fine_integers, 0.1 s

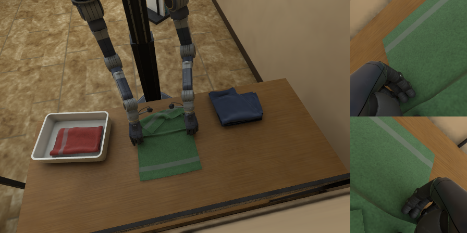R 538 -112 17, 1 0 -100, 100 -3 1, 30, tips 15 21 125, 21 65 126, 4 66 125, -12 60 122, -28 90 109. L 545 184 17, 1 0 -100, -100 3 -1, 27, tips 15 -23 125, 21 -65 126, 4 -64 125, -13 -63 122, -28 -67 109. Base. Camera 1041 16 1079, -50 9 -86, 20 98 -1
53844,-11217,1702,22461,21885,40,2952,1475,2109,12462,2102,6500,12569,413,6623,12527,-1212,6003,12160,-2763,9018,10890,54510,18422,1748,-21824,22508,-92,2676,1457,-2285,12488,2051,-6495,12585,403,-6427,12517,-1261,-6269,12166,-2771,-6660,10948,0,0,0

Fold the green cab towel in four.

53751,-11238,1421,22479,21899,-15,1985,1475,2659,12462,2097,5903,12568,413,6126,12526,-1213,5498,12190,-2751,9037,10896,54397,18472,1446,-21849,22530,-16,1483,1457,-2995,12388,2051,-5796,12484,403,-5929,12518,-1261,-5769,12166,-2771,-6052,10948,1,-12,-1
